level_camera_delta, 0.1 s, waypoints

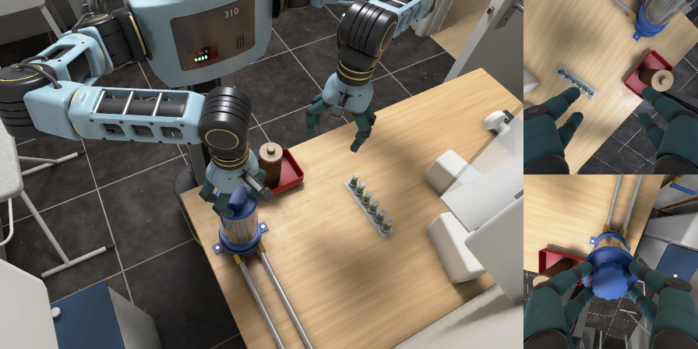R -46 606 319, 0 100 0, -73 0 -69, 44, tips 19 -30 131, 19 30 131, -19 30 131, -19 -30 131. L 150 576 446, -6 99 -14, -91 0 42, 74, tips 19 45 131, 19 -45 131, -19 -45 131, -19 45 131. Base. Camera 830, 0 86 52, 100 -1 0

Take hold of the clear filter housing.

R500500500500427500500i500500500m500500500r500500500 L500500500501500499501t500500500i500500500m500500500r500500500 B500500500
